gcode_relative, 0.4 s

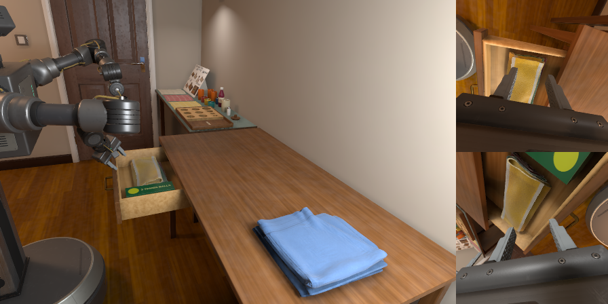R 410 -82 823, 42 44 -79, -63 -49 -60, 60. L 504 213 873, 26 -1 -97, 96 -3 26, 51. Base. Camera 368 -1202 1353, 41 81 -41, 90 -43 6

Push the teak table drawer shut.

T1 G91 G1 X-5.2 Y21.2 Z-0.6 A13.6 B-0.6 C-5.0 S60.2
